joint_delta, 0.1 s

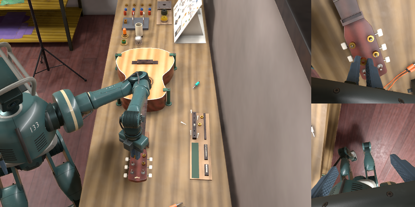R joints 155 34 -111 99 -36 102 -120, 324 -140 1132, 0 0 -100, 0 -100 0, 110. L joints -31 99 51 119 -74 104 152, 338 379 938, 0 2 -100, 90 44 1, 13. Torso joints 249. Base. Camera 1218 15 2132, -64 34 -69, 48 88 -2

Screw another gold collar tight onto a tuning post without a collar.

L492517493514510473549494
